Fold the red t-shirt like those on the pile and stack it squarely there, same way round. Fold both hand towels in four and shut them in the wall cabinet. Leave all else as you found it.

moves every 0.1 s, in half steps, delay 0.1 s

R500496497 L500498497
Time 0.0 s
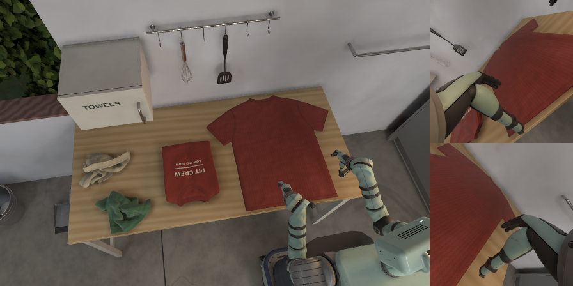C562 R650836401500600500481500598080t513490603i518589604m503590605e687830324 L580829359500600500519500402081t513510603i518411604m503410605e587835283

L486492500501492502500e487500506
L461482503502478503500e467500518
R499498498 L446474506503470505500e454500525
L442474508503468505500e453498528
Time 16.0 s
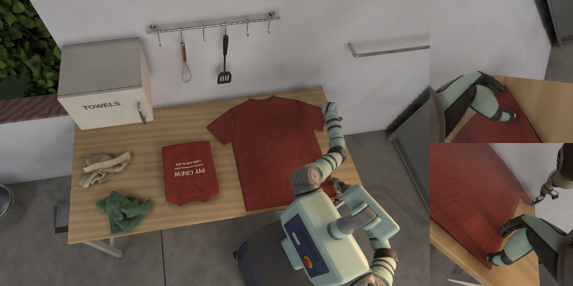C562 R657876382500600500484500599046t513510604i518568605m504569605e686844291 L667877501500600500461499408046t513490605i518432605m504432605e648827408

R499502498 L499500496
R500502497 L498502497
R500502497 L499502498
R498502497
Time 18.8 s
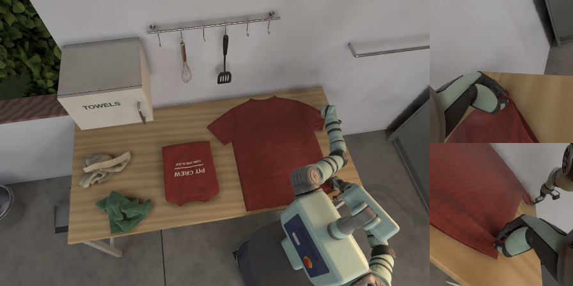C562 R657878387500600499484501599000t513536601i517548603m503548602e684843295 L665878497500600500461500408000t512463601i515451603m503452602e650829404

R498498501i500482492e506490505 L495498493t505476486
R500498503t504525485i500481491m501494498 L497498492t505476485i501520491m501507497
Rt504525485i500480491 Lt503476485
Rt504526484m501493497 Lt504477486m501507497
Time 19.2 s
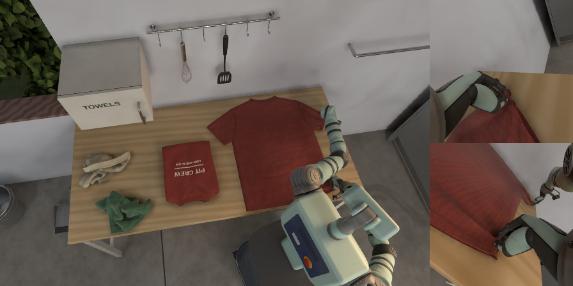C562 R657878387500600500484500599000t514537601i518549604m504547603e685842296 L665878497500600500461500408000t513460600i520452604m504453603e651830403

Ri498479490 Li498519491
Rt504527484m500492497 Li498520490m500508497
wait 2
Rt503528483i497479489 Lt505478486m501509496
R499498498i497478489m500492496 Li497520490
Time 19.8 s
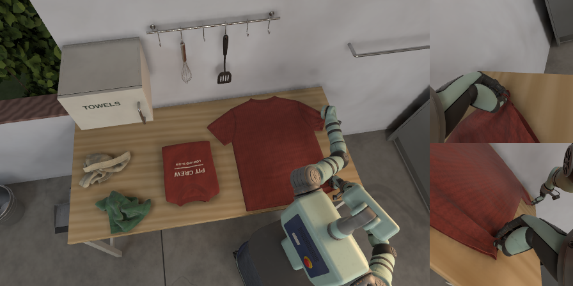C562 R657878387500600500484500599000t515537602i519548604m504545603e685842296 L665878497500600500461500408000t512458600i519453604m504452604e651830403

hold
R499494498 L498492497500498500500m500510496
R497482500t503529483 L495466496500494497500
R496470498 L493442497503490493500
R494466495 L489434495501486492500t505478486i498521489
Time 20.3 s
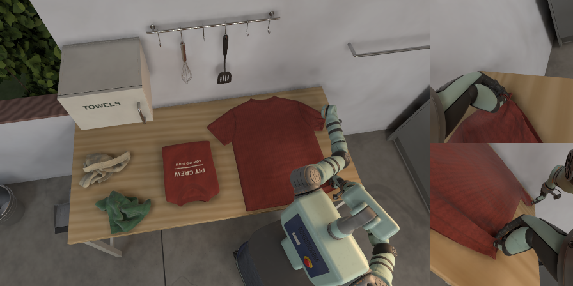C562 R656875388500600500484500599000t514537603i518548605m503545603e686841296 L664872497502600500465501406000t512458600i519453605m503452604e653827402

R491468494t504529482i498477488m501492496 L483436493500486493500e519464496
R489470495i498476488 L475440493501488494500e518466497
R488470496 L472442495501488494500
R485472496e514476510 L468444493500486493500t506477486
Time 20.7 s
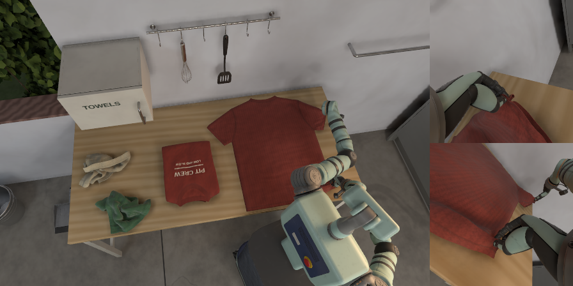C562 R654869387500600500484500599000t514537603i518548605m503545603e686839298 L660859496507600501475503403000t511458600i518453604m503452604e657820401

R482472495e520466511 L463446492500486493500m501511495
R481474494e511476509 L460448491501488494500
R478476493e501488509 L456450489501488494500
R477476494 L450454488498486494500i499521489
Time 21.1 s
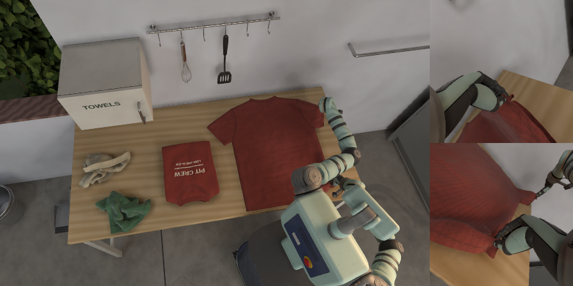C562 R650863386500600500484500599000t514537603i517548605m503544603e689833300 L651849494513599503485505401000t511458600i518453604m503451605e659814401

R477478494 L449458489498486494500
R474480494e506476513 L446462489500488493500t506477485
R471480493e512468514 L443464488500488493500
R473484492e506474513 L439468486498488494500
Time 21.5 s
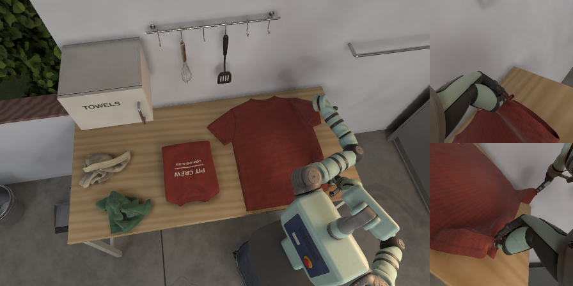C562 R645859386500600500484500599000t514537603i517548605m503544603e690829303 L640841492518598503495504400000t511458600i518453604m503451605e660808403

R471486493e505474514 L436472486498486494500
R468486493e506466515 L435476487498486494500i499521489
R468488493e506462515 L433482488498488494500
R467490491e504460517 L433486488497488492500
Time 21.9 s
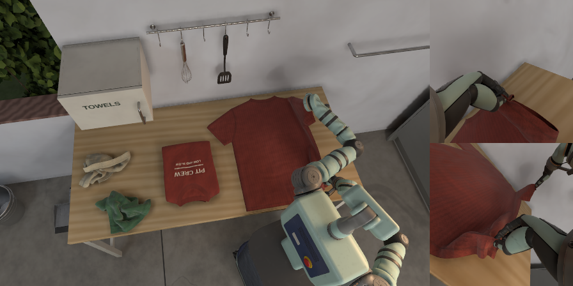C562 R638857385500600500484500599000t514537603i517548605m503544603e691822306 L626836490523597504505503400000t510458600i518454604m502451605e658803407

R467494491e501462516 L432490486497488492500
R470496492e500464517 L432494486498486494500m502512494
R470496492e497464517 L434498485498486494500
R470498492e494464519 L434504485498488494500
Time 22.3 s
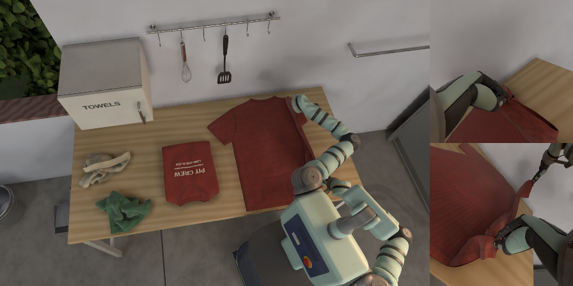C562 R631857383500600500484500599000t514537603i517548605m503544603e690813310 L611836488528596505515501401000t511458600i518454604m504451605e653800414

R473500492e493468517 L442506487498490494500
R484500494e496484508 L468502493
Re498496501
L499496496
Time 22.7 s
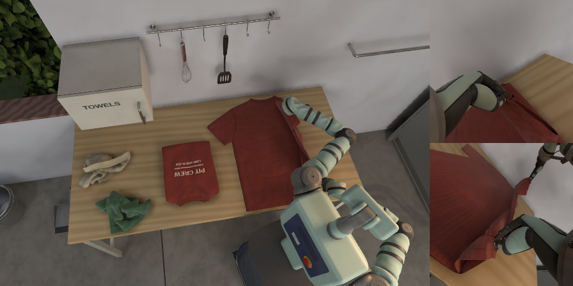C562 R628857383500600500484500599000t514537603i517548605m503544603e689809313 L603837487530595505519499402000t511458600i518454604m505450605e650799417

L499496496500498500500
hold
hold
hold
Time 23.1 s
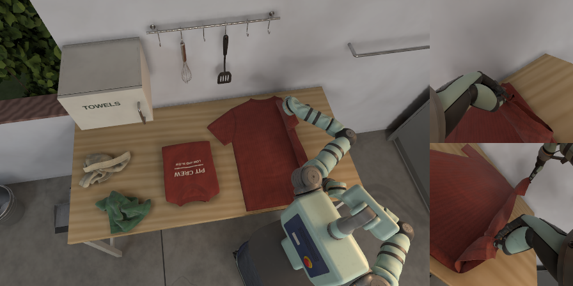C562 R628857383500600500484500599000t514537603i517548605m503544603e689809313 L603837486530595506520499402000t510458600i518454604m505450606e650799417

hold
hold
Lm499514493
hold
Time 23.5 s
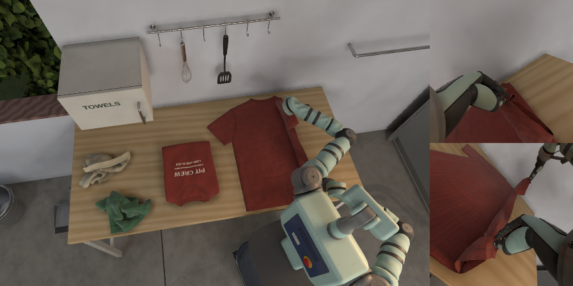C562 R628857383500600500484500599000t514537603i517548605m503544603e689809313 L603837486530595506520499402000t510458600i518454604m504450606e650799417

hold
Lt508476485
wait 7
L499496498
R500496497 L502496499 B499500500
